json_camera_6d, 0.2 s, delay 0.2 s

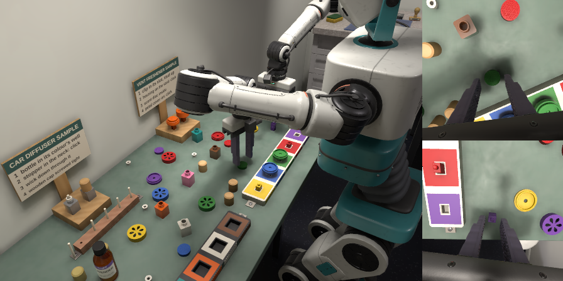R 238 -88 1284, 5 81 58, -77 -34 54, 30. L 105 56 1120, 6 82 57, 77 -40 50, 47. Base. Camera 1538, -5 -82 -58
{"right": {"position": [0.238, -0.088, 1.284], "rotation": [-0.634, 0.473, -0.611, -0.772, -0.338, 0.539], "gripper": 0.030}, "left": {"position": [0.105, 0.056, 1.120], "rotation": [-0.641, -0.411, 0.648, 0.766, -0.405, 0.500], "gripper": 0.047}, "base": [0.000, 0.000, 0.000]}

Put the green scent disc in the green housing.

{"right": {"position": [0.238, -0.088, 1.284], "rotation": [-0.634, 0.473, -0.611, -0.772, -0.338, 0.539], "gripper": 0.030}, "left": {"position": [0.104, 0.061, 1.125], "rotation": [-0.642, -0.415, 0.644, 0.765, -0.401, 0.504], "gripper": 0.047}, "base": [0.000, 0.000, 0.000]}
